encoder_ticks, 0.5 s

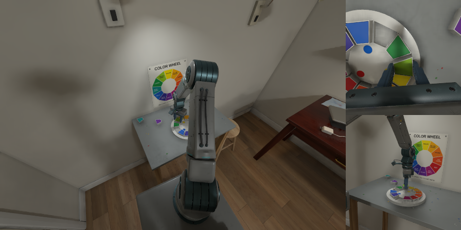R joints 29 45 13 101 -15 36 -132, 553 -169 44, 0 1 -100, 82 57 1, 40. Torso joints 537. Base. Camera -3 118 749, 63 -28 -72, -40 -92 0
2375,2557,2195,3201,1877,2452,549,40,537,0,0,2048

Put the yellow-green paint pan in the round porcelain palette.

2365,2570,2186,3199,1870,2442,558,60,537,0,0,2048
